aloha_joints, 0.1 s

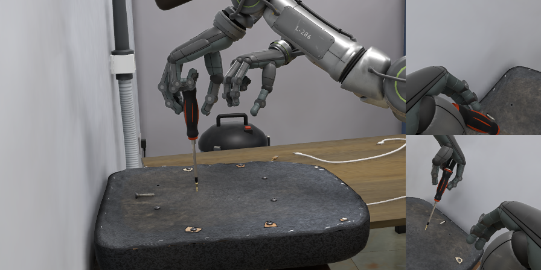R joints 48 12 81 48 -67 -18, 829 -82 374, 27 41 -87, 70 54 47, 44, tips 18 24 148, 28 86 149, 8 86 149, -12 48 79, -26 47 71. L joints 67 12 61 10 -85 7, 905 178 423, 8 3 -100, -99 10 -8, 35, tips 17 -29 147, 28 -81 149, 7 -82 149, -12 -48 77, -26 -47 69. Torso joints 480. Camera 677 1450 672, 16 -96 -23, -99 -15 -4
[1.172, 0.216, 1.067, 0.182, -1.475, 0.127, 0.30, 0.017, -0.029, 0.147, 0.028, -0.081, 0.149, 0.007, -0.082, 0.149, -0.012, -0.048, 0.077, -0.026, -0.047, 0.069, 0.833, 0.209, 1.412, 0.837, -1.177, -0.315, 0.39, 0.018, 0.024, 0.148, 0.028, 0.086, 0.149, 0.008, 0.086, 0.149, -0.012, 0.048, 0.079, -0.026, 0.047, 0.071, 0.480]

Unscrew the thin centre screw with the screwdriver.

[1.218, 0.285, 0.915, 0.520, -1.385, -0.296, 0.30, 0.017, -0.029, 0.148, 0.028, -0.081, 0.149, 0.007, -0.082, 0.149, -0.012, -0.048, 0.079, -0.025, -0.047, 0.071, 0.833, 0.209, 1.412, 0.836, -1.177, -0.315, 0.39, 0.018, 0.024, 0.148, 0.028, 0.086, 0.149, 0.008, 0.087, 0.148, -0.012, 0.048, 0.078, -0.025, 0.047, 0.071, 0.480]
